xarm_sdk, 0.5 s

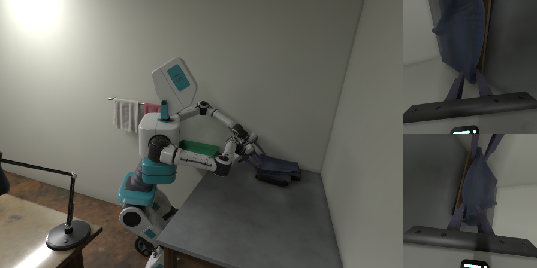R 653 37 82, 75 15 -64, 66 -22 72, 34. L 728 212 82, 72 -6 -69, -68 14 -72, 34. Base. Camera 143 -1327 751, 9 94 -32, 100 -8 6
right.set_servo_cartesian([652.8, 37.2, 82.3, 131.5, -15.2, 88.1])
right.set_gripper_position(225)
left.set_servo_cartesian([727.6, 212.2, 81.8, -133.8, 3.5, -97.8])
left.set_gripper_position(224)
base.move(0.0, 0.0, 0.0)

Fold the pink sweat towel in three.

right.set_servo_cartesian([624.2, 32.2, 100.1, 133.9, -15.9, 87.4])
right.set_gripper_position(245)
left.set_servo_cartesian([699.4, 211.1, 100.2, -136.3, 3.5, -97.7])
base.move(0.1, 0.0, 0.0)
